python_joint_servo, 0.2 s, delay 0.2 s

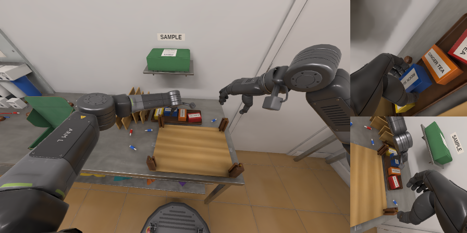R joints 72 51 -41 121 75 -87 5, 450 -186 295, 22 -11 -97, 64 77 5, 62, tips 15 8 124, 21 85 125, 4 85 125, -13 86 122, -27 87 109. L joints 86 12 -103 65 45 -63 64, 653 72 67, 8 24 -97, -100 5 -7, 47, tips 15 -15 124, 21 -77 126, 4 -77 125, -12 -77 122, -28 -73 109. Torso joints 294. Base. Head 4 43. Camera 96 4 586, 70 6 -72, 7 -100 0
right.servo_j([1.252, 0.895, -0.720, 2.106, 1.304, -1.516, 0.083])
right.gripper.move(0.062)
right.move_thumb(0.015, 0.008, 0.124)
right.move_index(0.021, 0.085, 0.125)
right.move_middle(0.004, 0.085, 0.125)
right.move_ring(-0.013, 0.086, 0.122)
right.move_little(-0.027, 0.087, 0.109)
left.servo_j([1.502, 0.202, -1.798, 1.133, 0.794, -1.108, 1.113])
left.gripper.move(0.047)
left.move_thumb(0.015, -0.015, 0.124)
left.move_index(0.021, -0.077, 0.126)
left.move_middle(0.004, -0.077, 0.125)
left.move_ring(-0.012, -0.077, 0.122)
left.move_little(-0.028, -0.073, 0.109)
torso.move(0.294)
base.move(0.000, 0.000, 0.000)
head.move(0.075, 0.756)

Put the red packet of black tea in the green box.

right.servo_j([1.250, 0.888, -0.727, 2.100, 1.291, -1.515, 0.089])
right.move_thumb(0.015, 0.009, 0.124)
right.move_index(0.021, 0.086, 0.125)
left.servo_j([1.676, 0.312, -1.751, 1.385, 0.913, -1.267, 1.091])
left.gripper.move(0.032)
left.move_thumb(0.016, -0.030, 0.122)
left.move_index(0.021, -0.069, 0.125)
left.move_middle(0.004, -0.072, 0.124)
left.move_ring(-0.012, -0.076, 0.122)
